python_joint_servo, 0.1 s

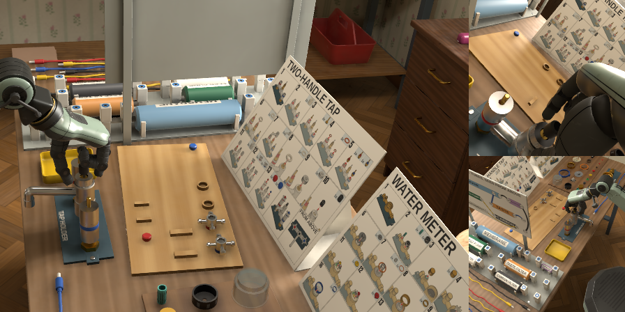R joints -15 -11 127 6 -80 -9, 455 142 132, 0 0 -100, 91 42 0, 27, tips 16 24 148, 22 87 150, 8 53 80, -13 50 72. Torso joints 757. Base. Camera 620 -978 929, 10 83 -55, 99 -6 9
arm.servo_j([-0.260, -0.195, 2.224, 0.105, -1.388, -0.154])
arm.gripper.move(0.027)
arm.move_thumb(0.016, 0.024, 0.148)
arm.move_index(0.022, 0.087, 0.150)
arm.move_middle(0.008, 0.053, 0.080)
arm.move_ring(-0.013, 0.050, 0.072)
torso.move(0.757)
base.move(0.000, 0.000, 0.000)

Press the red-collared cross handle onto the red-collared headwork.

arm.gripper.move(0.026)
arm.move_thumb(0.019, 0.025, 0.149)
arm.move_index(0.019, 0.086, 0.150)
arm.move_middle(0.008, 0.053, 0.087)
arm.move_ring(-0.013, 0.049, 0.079)
